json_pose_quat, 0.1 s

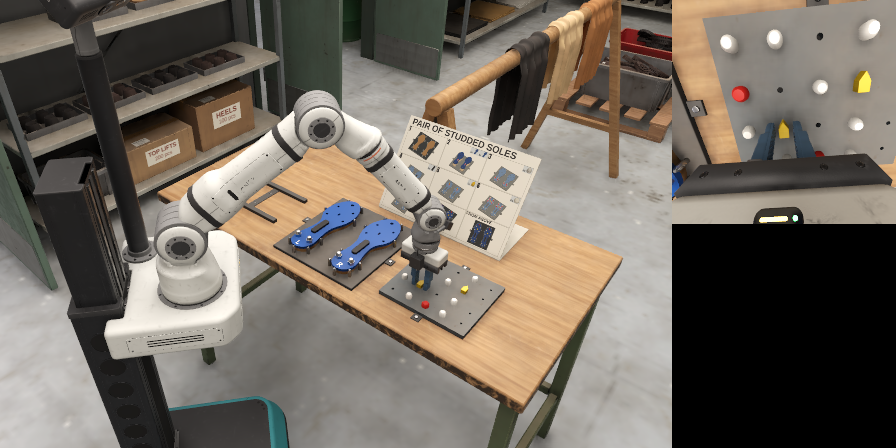R 636 -4 13, 1 0 -100, 65 -76 0, 25. Base. Camera 228 -1059 1022, 14 79 -59, 99 -17 0
{"arm": {"position": [0.636, -0.004, 0.013], "rotation": [0.000, 0.938, 0.345, 0.003], "gripper": 0.025}, "base": [0.000, 0.000, 0.000]}

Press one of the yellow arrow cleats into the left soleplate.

{"arm": {"position": [0.635, -0.004, 0.012], "rotation": [0.000, 0.937, 0.350, 0.002], "gripper": 0.000}}
